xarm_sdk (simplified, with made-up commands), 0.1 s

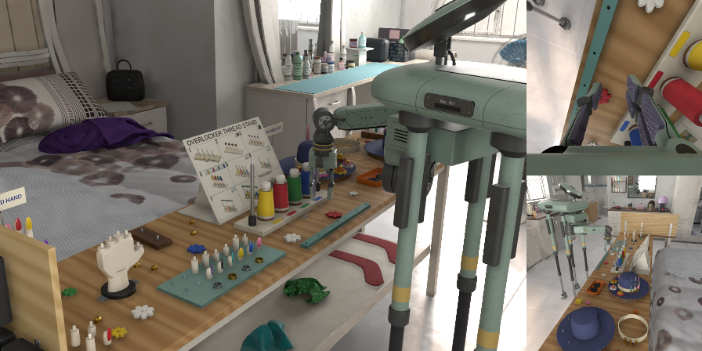R 606 -45 104, 0 0 -100, 76 64 0, 40. Base. Camera -741 1205 786, 76 -57 -32, -60 -80 0
arm.set_servo_cartesian([606.3, -44.8, 104.1, -179.9, 0.0, 130.1])
arm.set_gripper_position(285)
base.move(0.0, 0.0, 0.0)

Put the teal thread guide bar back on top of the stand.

arm.set_servo_cartesian([574.6, -63.6, 71.1, -179.9, 0.0, 113.6])
base.move(-0.1, 0.2, 0.0)
